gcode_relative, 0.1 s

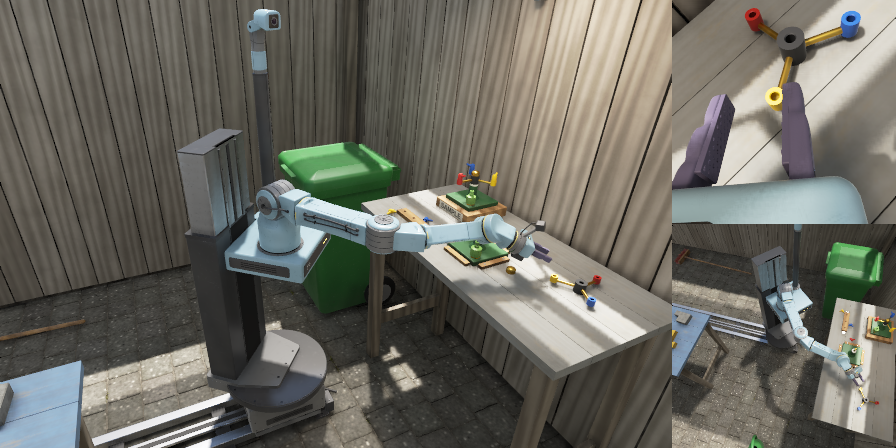R 928 19 104, 92 5 -39, 6 -100 0, 38. Base. Camera 656 -1247 832, -26 84 -48, 96 30 0

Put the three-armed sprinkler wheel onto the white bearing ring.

G91 G1 X3.7 Y-1.7 Z-10.3 A0.2 B-1.3 C-0.2 S37.6
